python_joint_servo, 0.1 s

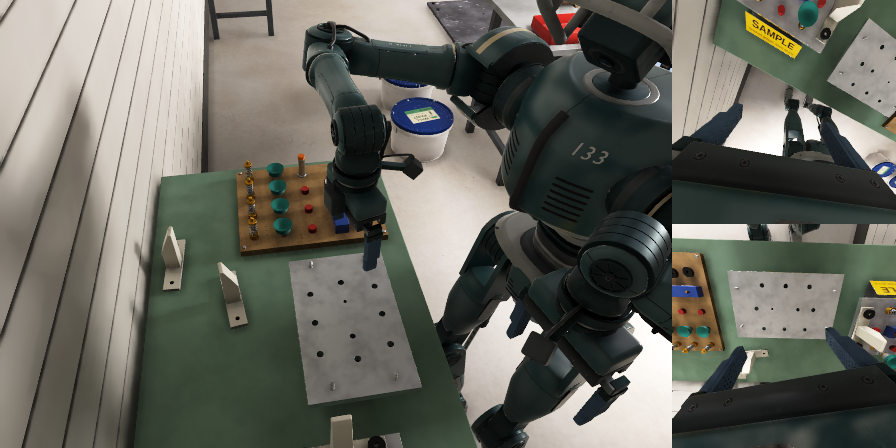R joints 97 29 -84 106 -81 98 -102, 410 -73 296, 0 0 -100, 0 100 0, 110. L joints 106 68 -77 129 -67 107 -115, 314 259 353, 0 -1 -100, 0 -100 1, 110. Torso joints 487. Base. Camera 675 425 902, -30 -63 -72, -91 41 2
right.servo_j([1.693, 0.499, -1.460, 1.846, -1.419, 1.703, -1.779])
right.gripper.move(0.110)
left.servo_j([1.851, 1.189, -1.349, 2.249, -1.171, 1.865, -2.006])
left.gripper.move(0.110)
torso.move(0.487)
base.move(0.000, 0.000, 0.000)

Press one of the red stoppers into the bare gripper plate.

left.servo_j([1.851, 1.190, -1.349, 2.250, -1.173, 1.868, -2.007])
